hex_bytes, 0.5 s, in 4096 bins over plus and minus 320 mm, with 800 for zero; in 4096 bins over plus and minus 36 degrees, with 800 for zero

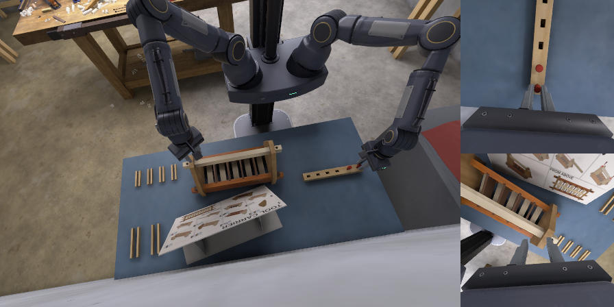R -211 704 323, 0 100 0, -72 0 -69, 38. L 466 894 331, -14 99 -2, -15 0 99, 14. Base. Camera 947, -9 90 42, 99 10 0

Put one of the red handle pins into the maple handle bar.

800800800800800800A868488076F5800800800FFF800800800
